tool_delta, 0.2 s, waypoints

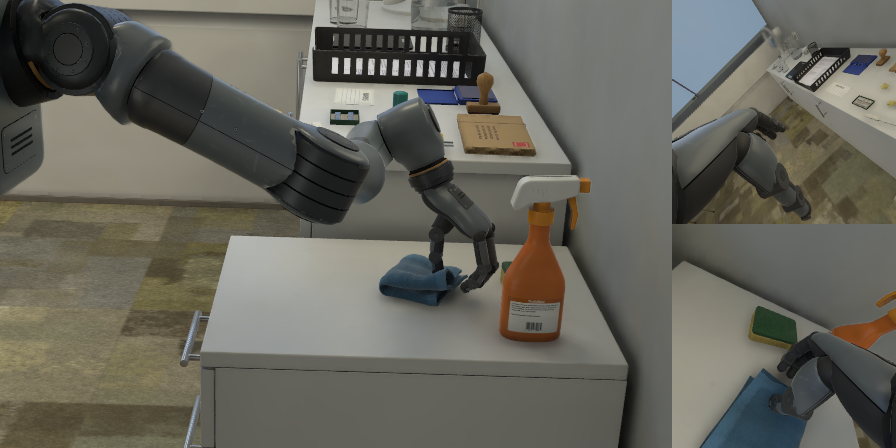R 193 616 1487, -13 99 6, 91 14 -40, 35, tips 17 21 124, 26 73 125, 6 73 124, -15 73 121. L -307 154 1784, 0 100 0, -17 0 -99, 96, tips 17 13 122, 29 -106 123, 6 -107 125, -18 -107 121. Camera 654, 1 35 94, 100 -3 0

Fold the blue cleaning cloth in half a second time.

R500501514500500500499t500499500i500500500m500501500r500500500 L500499500
